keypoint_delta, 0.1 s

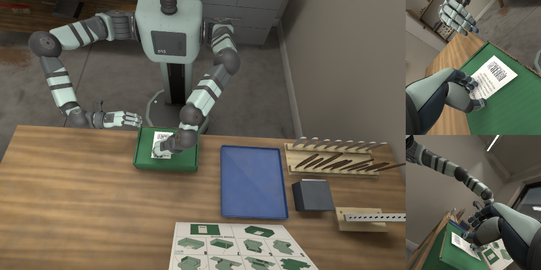R -198 716 373, 77 63 9, 63 -76 -15, 22, tips 13 22 104, 17 57 105, 3 57 105, -11 57 102. L -87 770 278, 10 99 10, 99 -11 6, 32, tips 12 -18 104, 18 -60 105, 3 -64 106, -11 -62 102. Base. Camera 1687, 7 91 41, 100 -7 0

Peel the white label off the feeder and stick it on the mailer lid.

R459481502491510489499504493t500499501i500500500m500500500r500499500 L498495503506499501497501500t500500500i500500500m500491502r500500500 B500500500
